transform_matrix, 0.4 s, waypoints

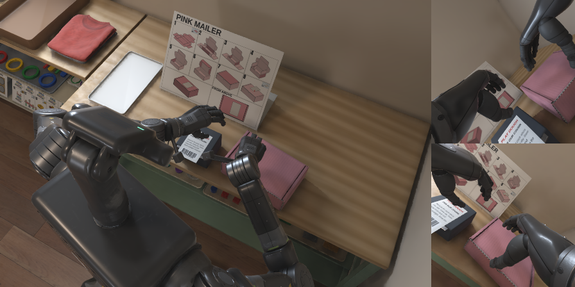R 443 24 876, 15 14 -98, 90 39 19, 86, tips 15 -3 124, 21 97 125, 4 97 126, -12 97 122, -28 97 106. L 452 159 887, 54 -14 -83, -78 27 -56, 51, tips 15 -14 125, 21 -80 125, 4 -80 125, -12 -81 122, -27 -83 109. Base. Camera -82 -318 1924, 40 35 -84, 67 -74 1
right matrix: -0.408 0.901 0.150 0.443 0.911 0.390 0.137 0.024 0.065 0.192 -0.979 0.876; gripper: 0.086; thumb: 0.015 -0.003 0.124; index: 0.021 0.097 0.125; middle: 0.004 0.097 0.126; ring: -0.012 0.097 0.122; little: -0.028 0.097 0.106
left matrix: -0.304 -0.785 0.540 0.452 -0.952 0.270 -0.143 0.159 -0.034 -0.558 -0.829 0.887; gripper: 0.051; thumb: 0.015 -0.014 0.125; index: 0.021 -0.080 0.125; middle: 0.004 -0.080 0.125; ring: -0.012 -0.081 0.122; little: -0.027 -0.083 0.109
base: 0.000 0.000 0.000

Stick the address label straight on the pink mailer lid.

right matrix: -0.407 0.901 0.150 0.442 0.911 0.389 0.137 0.024 0.065 0.192 -0.979 0.877; thumb: 0.015 -0.004 0.124; index: 0.021 0.097 0.126; middle: 0.004 0.098 0.126; ring: -0.012 0.098 0.122; little: -0.028 0.098 0.106
left matrix: 0.123 -0.640 0.758 0.332 -0.992 -0.063 0.108 0.171 -0.021 -0.766 -0.643 0.877; gripper: 0.052; thumb: 0.015 -0.014 0.124; middle: 0.004 -0.081 0.125
